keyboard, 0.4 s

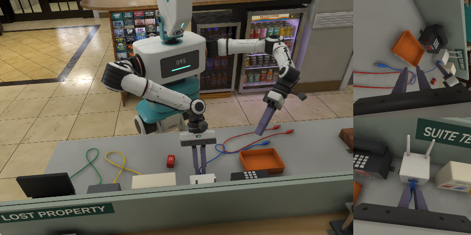R 57 719 617, 4 83 -55, -100 0 -8, 14. L 309 653 779, -46 78 -42, -46 -62 -63, 28. Base. Camera 762, -3 59 81, 100 5 0

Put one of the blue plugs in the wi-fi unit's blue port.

R> s8 x14
